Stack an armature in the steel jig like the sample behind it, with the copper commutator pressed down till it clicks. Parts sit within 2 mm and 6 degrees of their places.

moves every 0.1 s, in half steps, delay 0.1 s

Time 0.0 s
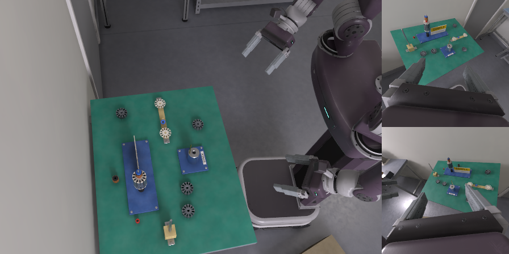C560 R567701425442557442437512576094e628604457 L584726342430561537545496589094e628622326

hold
L501498502 B504498505
B514495517
R497500503 L498500501 B529490534
B542486549
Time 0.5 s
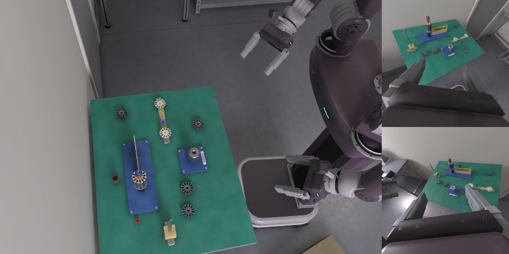C560 R564700423443557441434512574094e625604457 L585725341429561535542497591094e628622326

B552483560
B556482565
B557481567
B553483563
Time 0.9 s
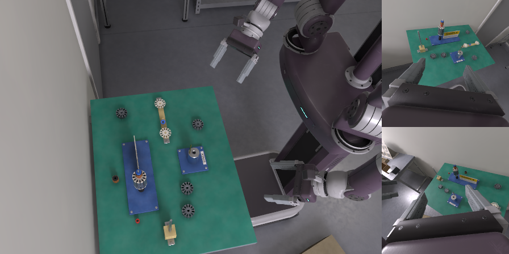C560 R539701411455557432422513562094e597604455 L573726333424562522526496597094e621622326

R509496498 B545485553
B533489539
B519493522
hold
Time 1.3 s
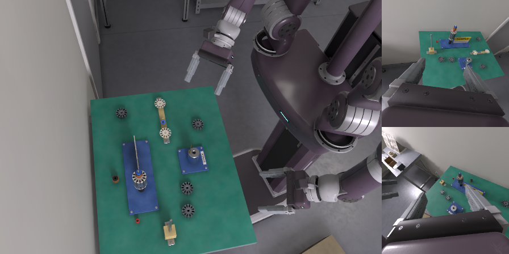C560 R522701398465558426414513550094e572604449 L567726326422562512512496599094e616622325

hold
hold
hold
hold
